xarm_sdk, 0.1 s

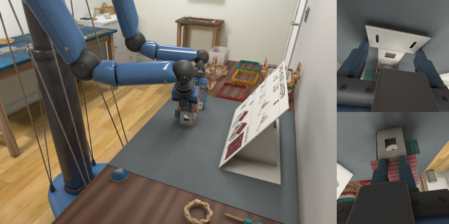R 485 71 91, -7 50 -86, -99 -14 0, 22. L 461 245 21, 7 -51 -86, 99 14 0, 83. Base. Camera 755 -755 568, -34 80 -50, 92 40 2
right.set_servo_cartesian([484.7, 70.9, 91.1, -180.0, 30.2, -81.8])
right.set_gripper_position(202)
left.set_servo_cartesian([461.0, 245.1, 21.0, -180.0, 31.2, 98.3])
left.set_gripper_position(750)
base.move(0.0, 0.0, 0.0)

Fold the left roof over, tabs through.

right.set_servo_cartesian([484.6, 70.8, 89.0, -180.1, 29.9, -81.8])
left.set_servo_cartesian([462.3, 240.2, 32.5, -179.8, 23.4, 98.4])
left.set_gripper_position(729)
base.move(0.0, 0.1, 0.0)
